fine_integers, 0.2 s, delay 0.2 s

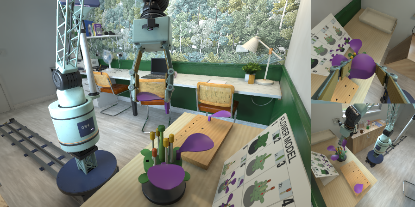R 841 -150 328, 17 -38 -91, -93 -38 -1, 91. Camera 1133 -546 493, -53 76 -37, 83 56 -4
84080,-14958,32773,23721,-16030,5332,9121

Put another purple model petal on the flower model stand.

81036,-23873,30588,19578,-19843,4452,8193
